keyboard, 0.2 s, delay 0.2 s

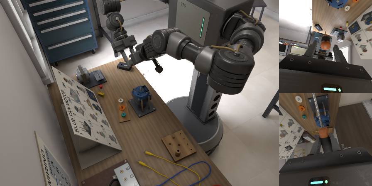R -68 658 808, 36 73 -58, 85 0 53, 31. L -43 612 770, -37 73 58, -85 0 -53, 55. Base. Camera 895, -4 74 68, 100 5 0

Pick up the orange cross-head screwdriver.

R> x5 L> a4 f6 w4
